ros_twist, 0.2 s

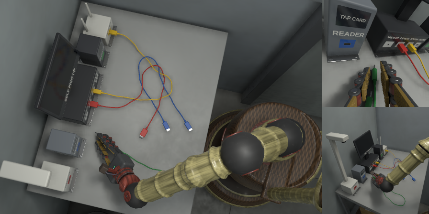R 646 228 40, 70 -48 -53, -26 -86 44, 22. Camera 393 317 1491, 6 -19 -98, -94 -33 0

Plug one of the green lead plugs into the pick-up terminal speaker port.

twist: {linear: {x: 0.006, y: -0.013, z: -0.022}, angular: {x: 0.00, y: 0.00, z: 0.00}}
gripper: {position: 0.022}
